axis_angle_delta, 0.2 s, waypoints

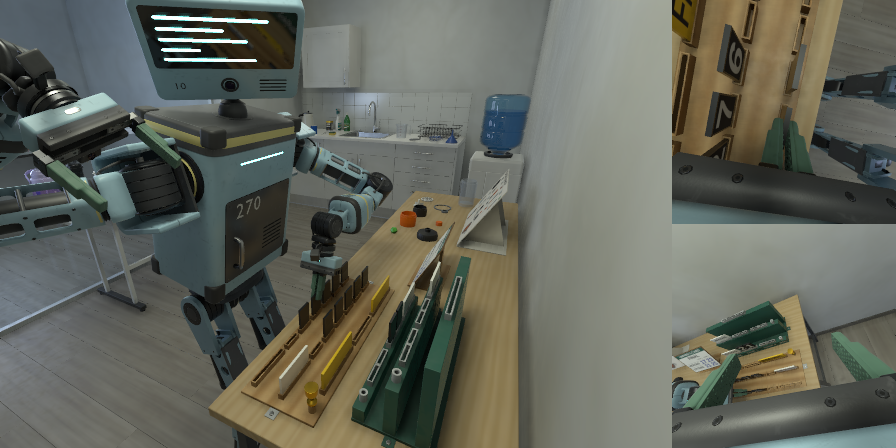R 222 -402 519, 74 18 -64, 1 -97 -25, 110. L 239 28 69, -1 -33 -94, -100 1 1, 5. Base. Camera 660 -675 632, -42 82 -38, 89 45 -1

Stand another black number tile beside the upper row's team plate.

right position: 0.0 0.0 0.0
left position: 0.0 0.0 1.0; gripper: 0.0
base: 0.0 0.0 0.0
